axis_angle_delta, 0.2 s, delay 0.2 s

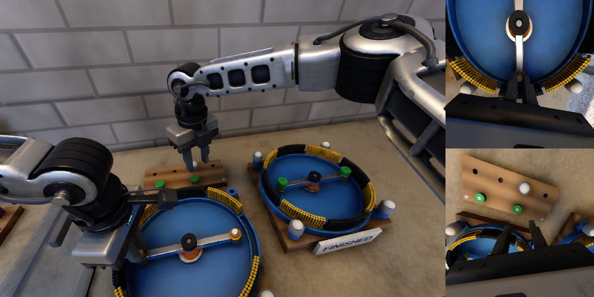R 492 -26 109, -1 -1 -100, 51 -86 0, 38. L 307 105 82, 0 -4 -100, -97 25 -1, 11. Base. Camera 124 -17 446, 76 -16 -63, -20 -98 0

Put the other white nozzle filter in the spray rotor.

right position: 1.5 1.1 -1.8; rotation: 0.26 -0.97 0.03 0.5
left position: -0.1 0.0 -0.5; rotation: -0.35 -0.94 0.02 0.1; gripper: 0.8
base: 0.0 0.0 0.0
